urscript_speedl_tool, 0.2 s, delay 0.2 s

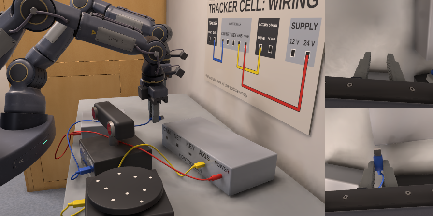R -27 303 853, 0 98 18, 42 16 -89, 15. L -2 272 1017, 1 100 -4, 23 -4 -97, 30. Base. Camera 415, 0 30 95, 100 0 0

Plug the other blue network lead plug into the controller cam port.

speedl(in_tool([-0.012, 0.011, 0.090, -0.06, 0.01, -0.02]), a=5) # right
rq_move(255) # right
speedl(in_tool([0.002, 0.001, 0.002, 0.04, 0.01, -0.01]), a=5) # left
rq_move(186) # left
set_base([0.000, 0.000, 0.00])
